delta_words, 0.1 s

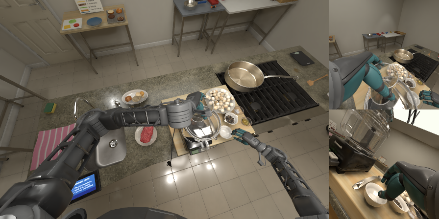R 495 788 155, -36 84 41, -55 -55 63, 26, tips 15 26 124, 21 67 125, 4 68 125, -12 68 122. L 184 464 226, 62 78 -4, -8 1 -100, 89, tips 15 6 125, 21 -100 126, 4 -95 126, -13 -93 122. Base. Camera 1850, 0 91 42, 100 0 0

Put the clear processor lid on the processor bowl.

R right 0 open 1t500499500i500500500m500500500r500501500 L right 1 down 5 tipaway 0 close 15t501473503i499518503m500511499r501503500 B500500500
